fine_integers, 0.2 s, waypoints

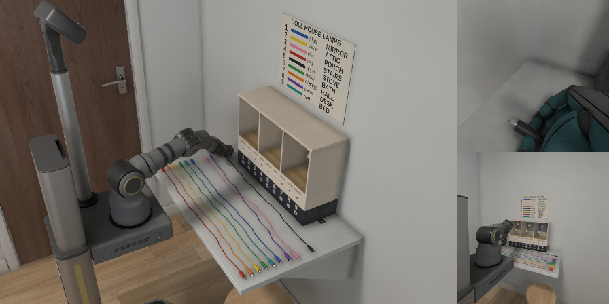R 613 357 -3, 2 55 -83, 100 -3 0, 2, tips 16 28 89, 16 47 90, 5 37 61. Base. Camera -234 -1272 1189, 40 74 -54, 88 -47 0
61346,35728,-337,-19189,-18618,-5783,173,1560,2782,8885,1636,4745,9004,496,3684,6121,0,0,0

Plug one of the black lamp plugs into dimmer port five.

61345,35690,-508,-19190,-18609,-5774,26,1728,4275,8165,1836,3545,8304,496,3684,5821,2,16,-2
